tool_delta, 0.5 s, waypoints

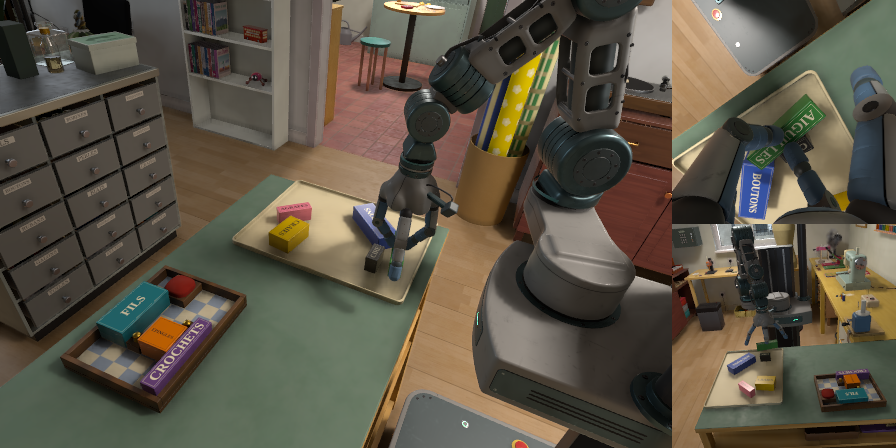R 170 509 668, 0 100 0, -98 0 22, 7, tips 0 -14 156, 101 0 154, 0 13 156, -101 0 154. Base. Camera 605, 5 58 81, 100 -8 0

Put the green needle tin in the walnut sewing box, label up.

R569609485500500506493t500513493i496500502m500480488r504500502 B500500500
